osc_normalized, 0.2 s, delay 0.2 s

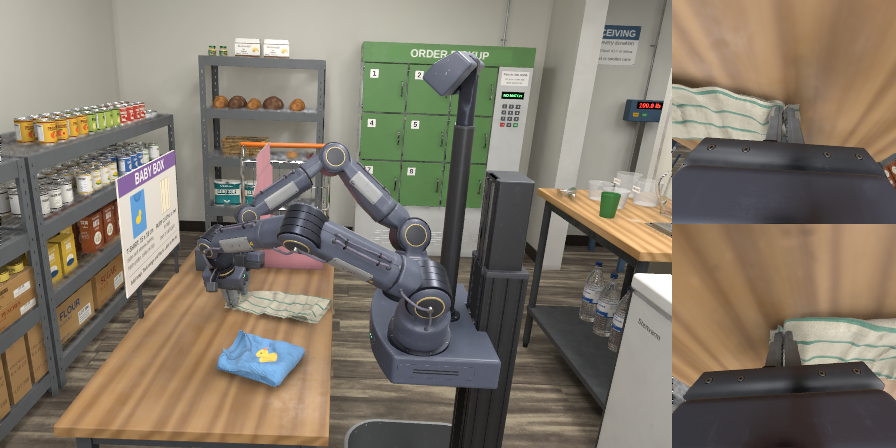R 561 -60 16, 3 19 -98, -98 18 0, 2. L 574 19 17, -9 -35 -93, 99 -17 -3, 5. Base. Camera 251 1308 666, 3 -95 -30, -100 -4 4

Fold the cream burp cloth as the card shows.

[0.024, -0.010, 0.064, 0.000, 0.000, 0.000, 1.00, 0.034, -0.005, 0.060, -0.001, -0.022, -0.001, 1.00, 0.000, 0.000, 0.000]
